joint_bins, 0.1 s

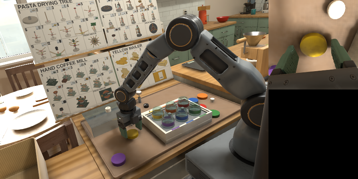R joints -34 38 100 1 42 23, 451 268 37, 0 1 -100, 18 -98 -1, 71. Torso joints 506. Base. Camera -220 528 552, 83 -38 -41, -46 -88 -13

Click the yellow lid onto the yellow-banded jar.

128 130 128 128 126 128 193 128 128 128 128
